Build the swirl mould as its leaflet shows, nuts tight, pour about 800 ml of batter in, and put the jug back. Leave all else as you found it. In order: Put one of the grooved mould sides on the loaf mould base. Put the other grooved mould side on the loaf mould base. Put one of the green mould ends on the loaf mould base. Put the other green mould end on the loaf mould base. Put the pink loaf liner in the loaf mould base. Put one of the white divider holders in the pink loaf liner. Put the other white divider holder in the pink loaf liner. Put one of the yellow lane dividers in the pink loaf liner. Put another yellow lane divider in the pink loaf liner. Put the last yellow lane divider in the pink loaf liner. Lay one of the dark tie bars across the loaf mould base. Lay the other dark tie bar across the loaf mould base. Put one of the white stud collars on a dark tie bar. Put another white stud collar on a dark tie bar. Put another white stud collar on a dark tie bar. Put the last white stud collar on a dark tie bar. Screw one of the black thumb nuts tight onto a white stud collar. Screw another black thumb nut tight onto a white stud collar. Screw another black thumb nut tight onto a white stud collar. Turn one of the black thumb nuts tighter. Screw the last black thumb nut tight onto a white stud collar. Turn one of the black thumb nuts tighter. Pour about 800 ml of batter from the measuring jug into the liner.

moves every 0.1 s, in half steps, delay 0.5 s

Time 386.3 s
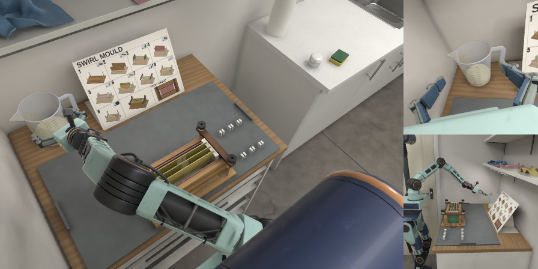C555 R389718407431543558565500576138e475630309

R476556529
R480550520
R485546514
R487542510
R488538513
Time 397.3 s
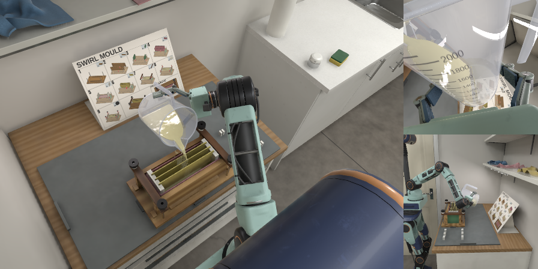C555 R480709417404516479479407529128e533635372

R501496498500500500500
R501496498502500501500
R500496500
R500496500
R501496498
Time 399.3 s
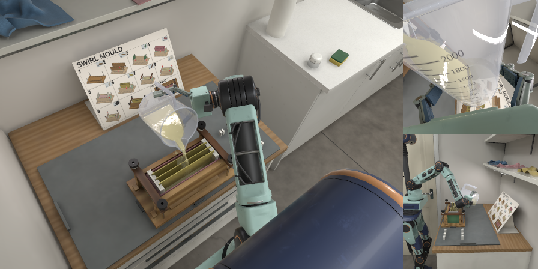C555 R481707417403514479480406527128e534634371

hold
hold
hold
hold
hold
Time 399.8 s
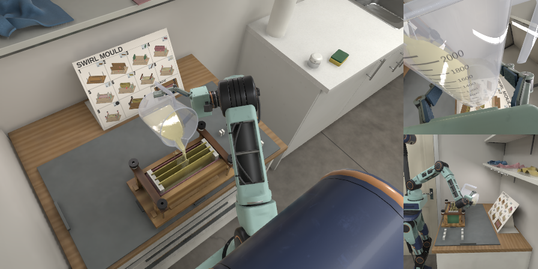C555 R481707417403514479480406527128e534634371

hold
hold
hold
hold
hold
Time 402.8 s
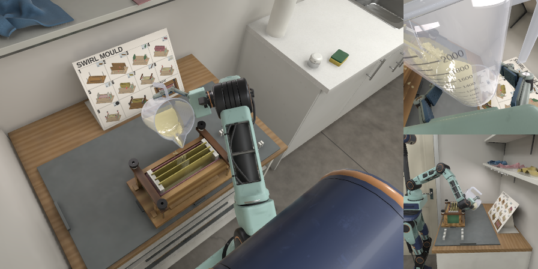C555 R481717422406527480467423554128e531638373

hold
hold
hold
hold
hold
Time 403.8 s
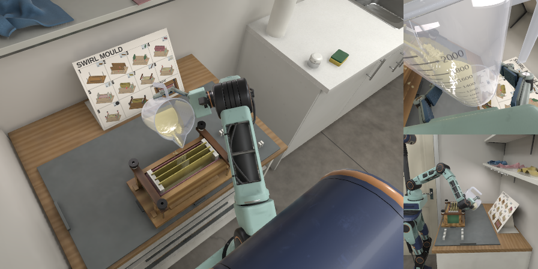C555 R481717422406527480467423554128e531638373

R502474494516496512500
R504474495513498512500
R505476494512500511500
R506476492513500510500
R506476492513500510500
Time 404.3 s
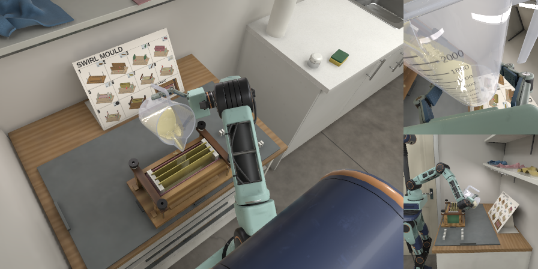C555 R480713418405520477472412538128e532637372

R504482495508500506500
R502488497504500505500
hold
hold
hold
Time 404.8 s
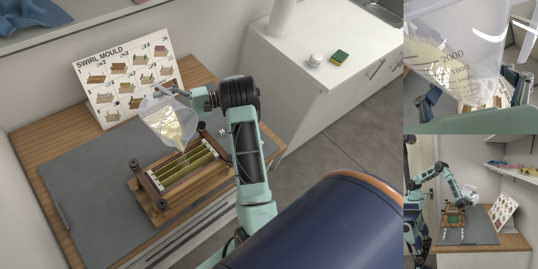C555 R481706416403514479481405525128e535634371

hold
hold
R500500500
R499502502498500496500
R498506503496500495500
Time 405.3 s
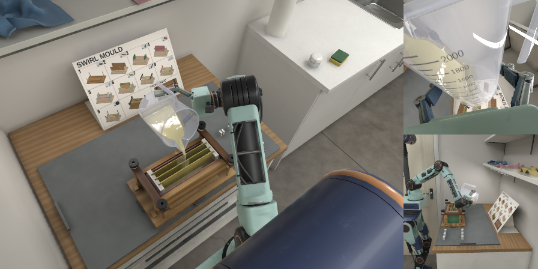C555 R481705416403512480484404523128e535633371

R498512503492500494500
R496520505487500490500
R495524506484500488500
R495526506482500487500
R498528509482502487500
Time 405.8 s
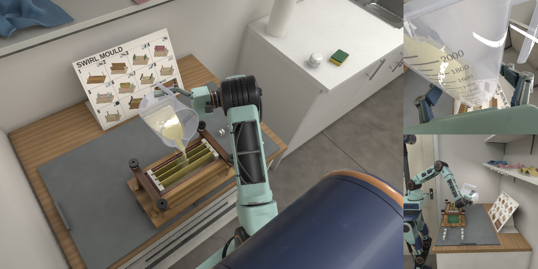C555 R481706416403513479482405524128e535634371

R501524508482506487500
R503518510482508487500
R506514509484508488500
R507510510487506490500
R506508509490506493500
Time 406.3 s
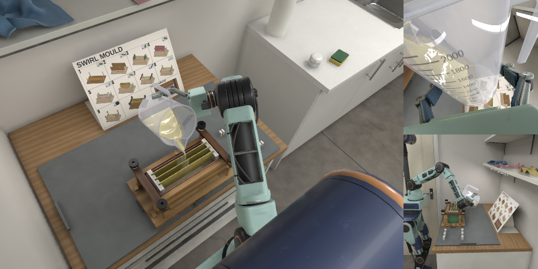C555 R480713418405520477472412538128e533637373

R504504505494504495500
hold
hold
hold
hold
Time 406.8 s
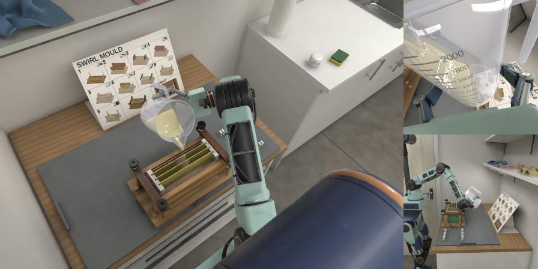C555 R481717421406526479467420551128e532638373

hold
hold
R503498502492504497500
R507498508486508492500
R510500513480510487500
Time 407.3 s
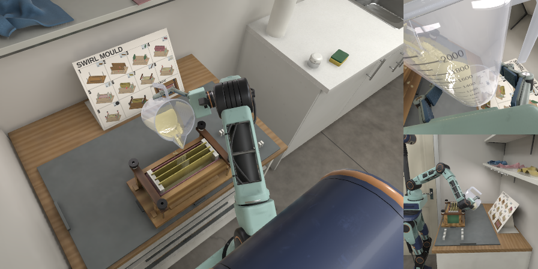C555 R481717421406527480467422552128e532638373

R512500514474512485500
R514504515471514486500
R515506514471516486500
R516510509469516485500e490500497
R514512505469516485500
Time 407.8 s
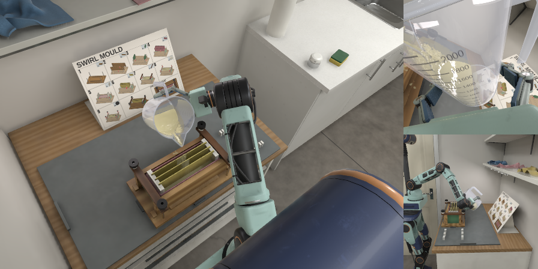C555 R482717423406530482465429561128e532637372

R512514504468516486500
R513516502468516489500
R513518500467516491500
R510518497467516491500
R506514495467514491500
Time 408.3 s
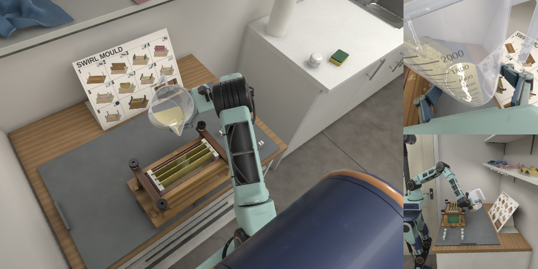C555 R486720426409538485467455583128e530637372

R499506492469514492500
R478482489476518495500
R456456485484518498500
R439434485493518500500
R432426487498516499500
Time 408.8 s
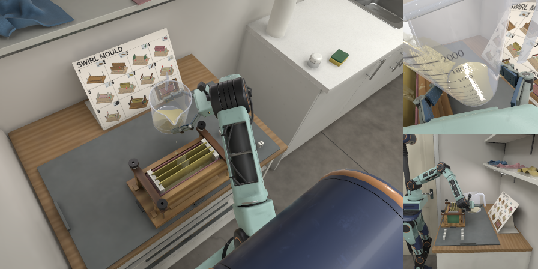C555 R489724426410542486477483596127e530638372

R428422486500516500500
R425426484500518500500
R419440482502520501500
R410452480500522503500
R403470480499524502500
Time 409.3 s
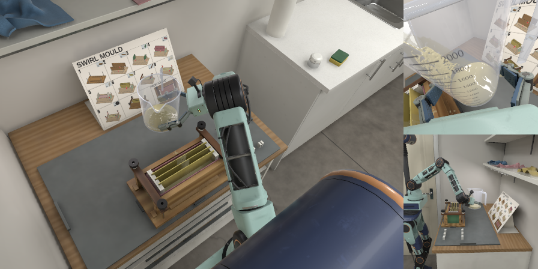C555 R477713422410543495494500600127e524625362

R398484479500524500500
R398494479500524500500e463482445
R398496479500526500500
R398498479500526500500
R398498479502524501500
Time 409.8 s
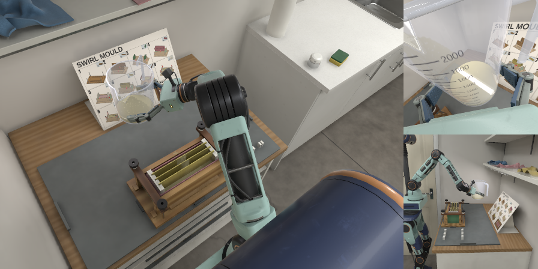C555 R453699418411543513514501599127e518610344

R397498478502524501500
R397498478500526500500
R400498478500526500500
R398498479502524501500
R399504485502524501500e418542439
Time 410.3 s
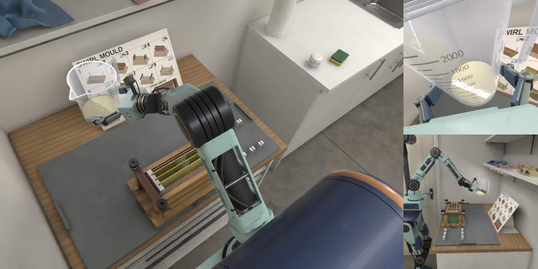C555 R428698413415543531535501594128e510607333

R400514488502522501500
R407534498502518501500
R424556516502514501500
R443574533
R457584541
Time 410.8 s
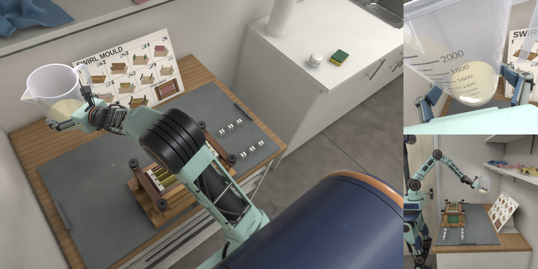C555 R398699408426544552558501581128e492613318

R467590545
R469588545
R469592545503500500500
R469590545
R473580540
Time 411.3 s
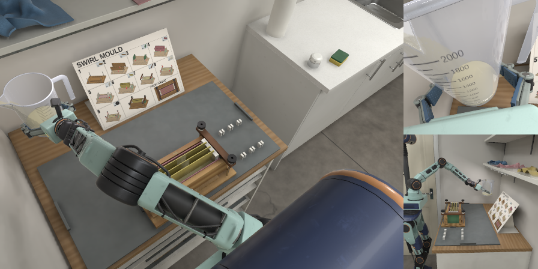C555 R380713411432544559566502575128e476630313

R479574534
R489564524
R500552517
R503534510
R504524505
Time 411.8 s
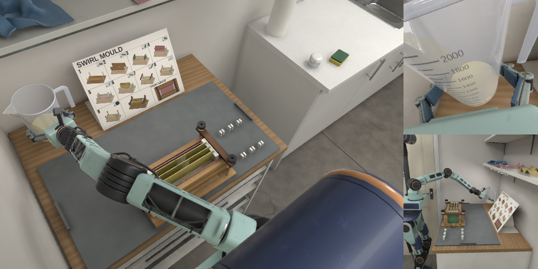C555 R371738423433544560567501574127e468656324

R503516502
R502512501
R500506500
hold
hold
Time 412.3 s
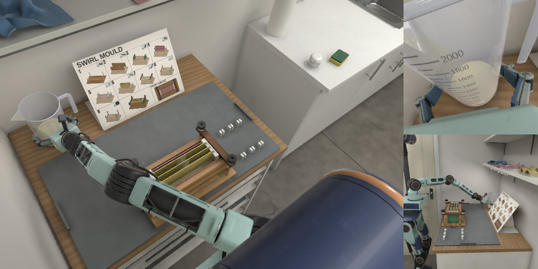C555 R370753428432543560567501575127e467676331

hold
hold
hold
R500504500500500500510
hold
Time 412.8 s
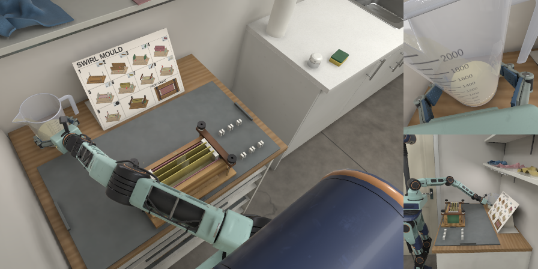C555 R370754428432543560567501575127e468677331

hold
R500498500
hold
R506496495
R514490488
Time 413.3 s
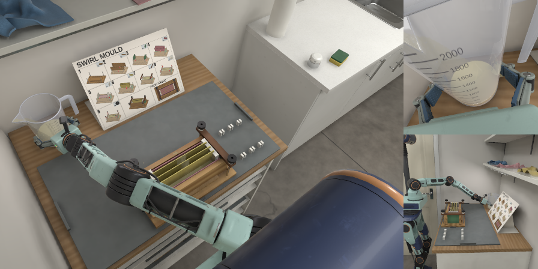C555 R370755428432543560567501575133e468677331

R520486483
R523486482e491468476
R524484481
R527482477
R533468469
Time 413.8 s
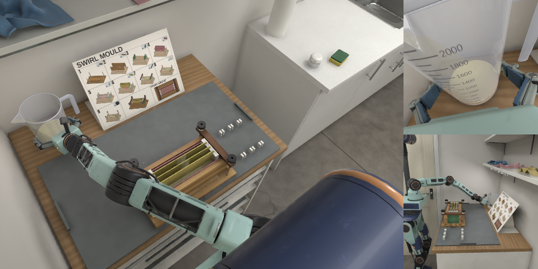C555 R371754427432543560566501575138e467677330

R536452465
R533436462
R529428464
R527424467
R525422466
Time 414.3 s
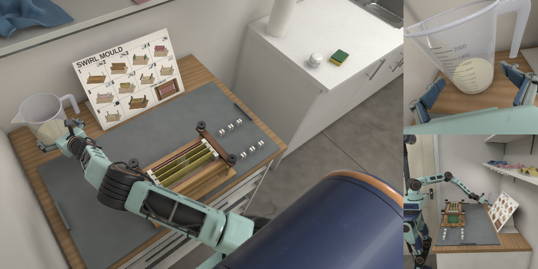C555 R378750421432543560566501575138e466666324

R527424467e526428462
R525426466
R519442474
R512458484
R506480492
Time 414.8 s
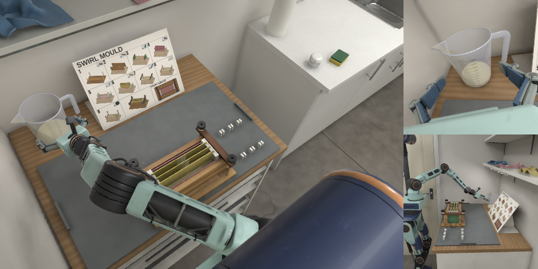C555 R387730410432543560566501575138e470641313

R502494497
hold
hold
hold
hold
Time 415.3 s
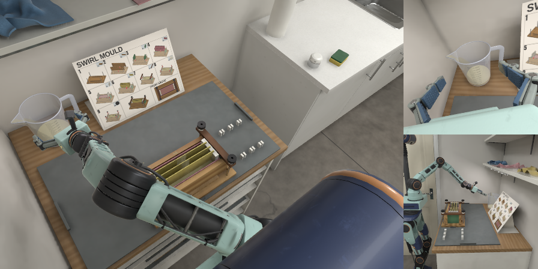C555 R391716404432543560566501575138e475629307

hold
hold
hold
hold
hold
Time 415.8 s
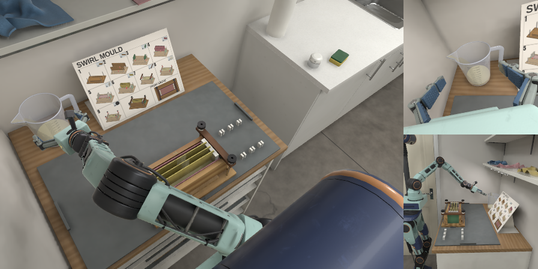C555 R391716404432543560566501575138e476628306

hold
hold
hold
hold
hold
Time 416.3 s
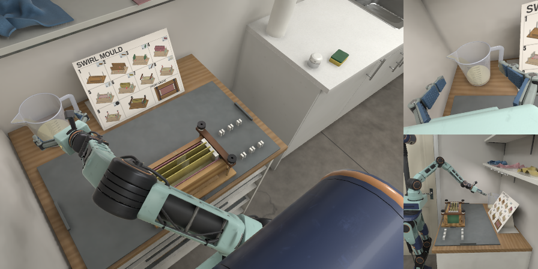C555 R391716404432543560566501575138e476628306

hold
hold
hold
hold
hold
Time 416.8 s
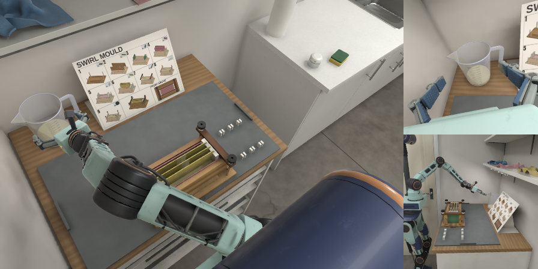C555 R391716404432543560566501575138e476628306

done
